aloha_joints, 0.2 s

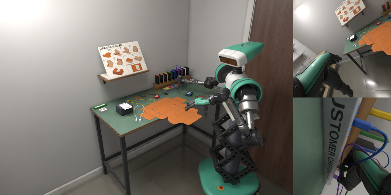R joints 21 49 9 57 -29 -70 9, 326 -821 901, -69 -61 -38, 66 -75 1, 4, tips 17 34 106, 18 61 108, 6 45 63, -10 43 56, -22 42 51. L joints 7 48 45 132 85 -96 -6, 370 342 1128, 24 -13 -96, -84 46 -27, 96, tips 15 12 123, 21 -106 124, 4 -106 125, -13 -107 122, -28 -104 102. Torso joints 272. Base. Camera 586 1488 1763, 7 -91 -42, -100 -6 -4
[0.126, 0.837, 0.780, 2.306, 1.487, -1.680, -0.109, 1.00, 0.015, 0.012, 0.123, 0.021, -0.106, 0.124, 0.004, -0.106, 0.125, -0.013, -0.107, 0.122, -0.028, -0.104, 0.102, 0.361, 0.861, 0.160, 0.992, -0.510, -1.218, 0.166, 0.04, 0.017, 0.034, 0.106, 0.018, 0.061, 0.108, 0.006, 0.045, 0.063, -0.010, 0.043, 0.056, -0.022, 0.042, 0.051, 0.272, 0.000, 0.000, 0.000]

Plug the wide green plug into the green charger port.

[0.127, 0.838, 0.779, 2.307, 1.487, -1.680, -0.107, 1.00, 0.015, 0.012, 0.123, 0.021, -0.106, 0.124, 0.004, -0.106, 0.125, -0.013, -0.107, 0.122, -0.028, -0.104, 0.102, 0.366, 0.860, 0.157, 0.987, -0.511, -1.219, 0.165, 0.00, 0.019, 0.047, 0.099, 0.020, 0.048, 0.101, 0.006, 0.046, 0.063, -0.010, 0.043, 0.056, -0.021, 0.041, 0.051, 0.272, 0.000, 0.000, 0.000]
